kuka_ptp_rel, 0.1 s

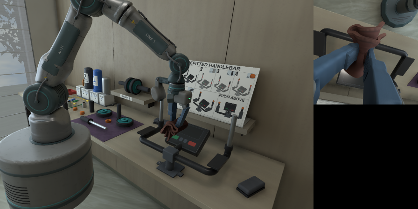R joints 75 23 105 0 52 -52, 169 -499 252, 0 0 -100, 39 92 0, 14. Torso joints 283. Base. Camera -540 -624 579, 91 26 -32, 29 -96 4

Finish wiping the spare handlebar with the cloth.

PTP_REL {A1 -0.16, A2 -0.16, A3 0.05, A4 0.01, A5 0.12, A6 0.15}
GRIP(0.0)
